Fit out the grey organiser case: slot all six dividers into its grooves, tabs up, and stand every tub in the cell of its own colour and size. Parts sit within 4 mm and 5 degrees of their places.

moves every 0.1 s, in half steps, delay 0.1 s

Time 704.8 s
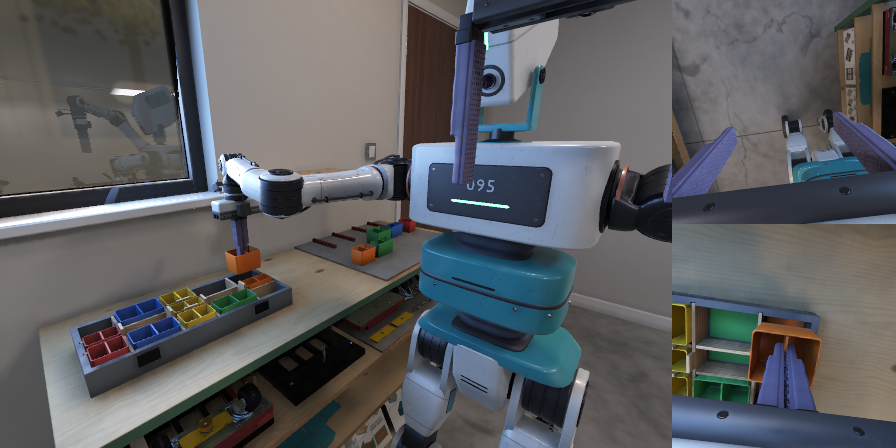C516 R431583466500600500571500571002e473525405 L543510313500600500429500571128e616460317

R502500502500500502500
hold
hold
R500504502
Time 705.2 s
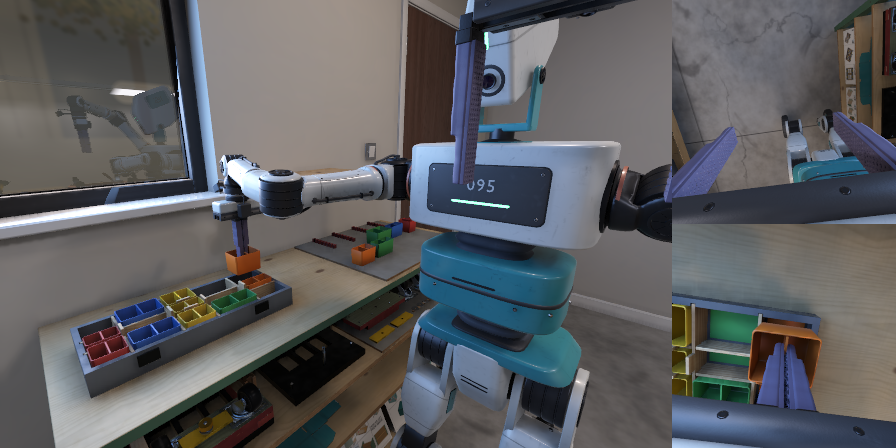C516 R431583466499600500570501571002e473525404 L543510313500600500429500571128e616460317

R500510502
R500516502
R500520500
R500524500
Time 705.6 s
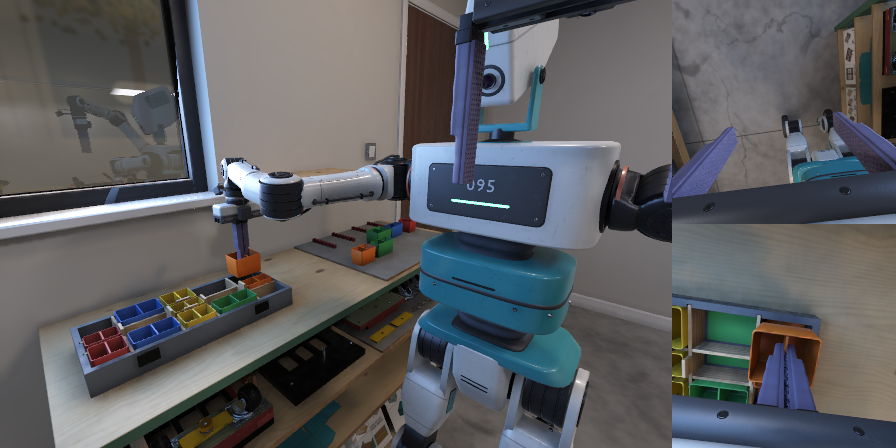C516 R431587466499600500570500571002e473527405 L543510313500600500429500571128e616460317

R500524500
R500526500
R500530500
R500534500
